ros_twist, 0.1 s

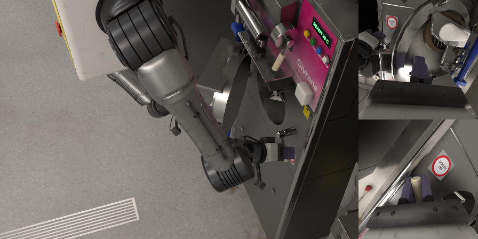R 463 -207 864, 91 -12 -39, -24 60 -76, 17. L 299 27 886, 92 -25 -29, 27 96 0, 0. Base. Camera -104 -840 2049, 20 59 -78, 93 -36 -3

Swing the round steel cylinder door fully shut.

right_twist: {linear: {x: 0.002, y: -0.018, z: 0.033}, angular: {x: -0.62, y: 0.08, z: 0.07}}
right_gripper: {position: 0.000}
left_twist: {linear: {x: 0.105, y: -0.090, z: -0.003}, angular: {x: 0.00, y: 0.00, z: 0.00}}
left_gripper: {position: 0.000}
cmd_vel: {linear: {x: 0.000, y: 0.000}, angular: {z: 0.00}}
